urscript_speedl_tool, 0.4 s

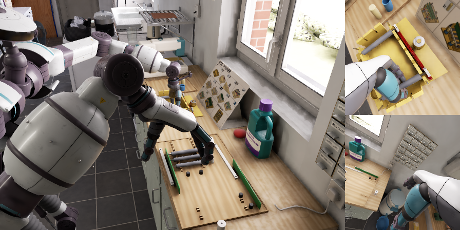R 10 443 540, 0 100 0, 100 0 4, 119, tips 21 -14 152, 30 130 154, 6 130 155. L 39 880 1501, 14 76 -63, 21 -64 -74, 23, tips 21 -37 153, 30 -80 155, 6 -81 154. Base. Camera 922, 0 52 85, 100 -1 0

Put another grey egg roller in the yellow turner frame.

speedl(in_tool([0.000, 0.000, 0.000, 0.00, 0.00, 0.00]), a=5) # right
rq_move(0) # right
set_thumb([0.000, 0.000, 0.000]) # right
set_index([0.000, 0.000, 0.000]) # right
set_middle([0.000, 0.000, 0.000]) # right
speedl(in_tool([-0.002, 0.046, -0.098, 0.02, -0.02, 0.01]), a=5) # left
rq_move(196) # left
set_thumb([0.000, 0.003, 0.001]) # left
set_index([0.000, -0.003, 0.000]) # left
set_middle([0.000, 0.003, 0.002]) # left
set_base([0.000, 0.000, 0.000])
